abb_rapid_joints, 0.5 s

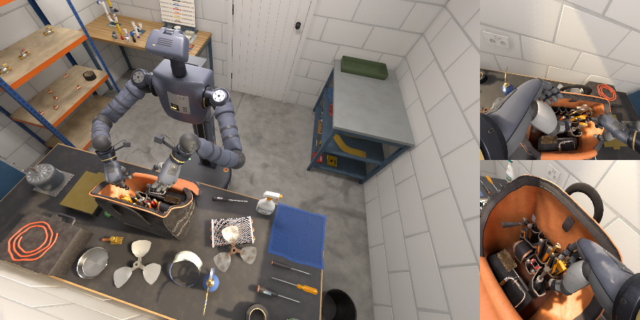R joints 57 32 -47 102 57 -77 26, 575 -78 341, -5 17 -98, 87 49 4, 30, tips 15 16 125, 15 79 125, 7 43 74, -10 40 64, -21 39 59. L joints 65 33 -25 105 62 -94 84, 586 129 538, 8 -76 -65, -93 -28 22, 49, tips 15 -15 124, 21 -79 125, 4 -79 126, -12 -80 122, -27 -82 109. Torso joints 758. Base. Camera 844 532 1250, -53 -12 -84, -29 95 5
T_ROB_R: MoveAbsJ [57.0,32.2,-46.7,102.2,57.4,-77.2,25.7], vmax, fine, tool0;
T_ROB_R: g_MoveTo 30.2;
T_ROB_R: Set_thumb [15.3,15.8,124.7];
T_ROB_R: Set_index [15.3,78.7,125.4];
T_ROB_R: Set_middle [6.6,43.3,73.6];
T_ROB_R: Set_ring [-10.1,39.6,64.4];
T_ROB_R: Set_little [-21.4,38.9,59.1];
T_ROB_L: MoveAbsJ [64.8,32.9,-25.0,104.8,62.0,-93.6,83.9], vmax, fine, tool0;
T_ROB_L: g_MoveTo 49.3;
T_ROB_L: Set_thumb [15.1,-14.9,124.0];
T_ROB_L: Set_index [21.0,-79.1,125.1];
T_ROB_L: Set_middle [4.1,-79.3,125.6];
T_ROB_L: Set_ring [-12.4,-79.8,121.6];
T_ROB_L: Set_little [-27.3,-82.2,109.2];
Set_torso [757.9];
Set_base [0.0,0.0,0.0];

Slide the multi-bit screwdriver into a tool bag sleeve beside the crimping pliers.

T_ROB_R: MoveAbsJ [59.3,32.7,-45.3,103.5,59.7,-80.3,26.4], vmax, fine, tool0;
T_ROB_R: g_MoveTo 32.5;
T_ROB_R: Set_thumb [15.4,13.9,124.6];
T_ROB_R: Set_index [15.4,79.7,125.4];
T_ROB_R: Set_ring [-10.1,40.6,66.4];
T_ROB_R: Set_little [-21.0,38.8,59.6];
T_ROB_L: g_MoveTo 49.4;
T_ROB_L: Set_thumb [15.2,-14.6,124.0];
T_ROB_L: Set_index [20.9,-79.6,124.9];
T_ROB_L: Set_middle [4.1,-79.3,125.7];
T_ROB_L: Set_ring [-12.5,-79.4,121.6];
T_ROB_L: Set_little [-27.2,-82.1,109.2];
Set_base [-0.1,0.0,0.0];
